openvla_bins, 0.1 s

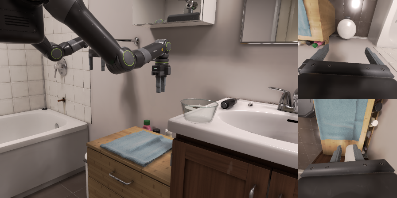R 58 -45 1094, -3 99 17, 51 -13 85, 35. L -332 -195 1417, -3 98 21, -77 -16 62, 110. Camera 479, 3 -98 -21

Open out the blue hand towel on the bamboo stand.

127 128 137 130 137 129 81 128 128 128 128 128 128 255
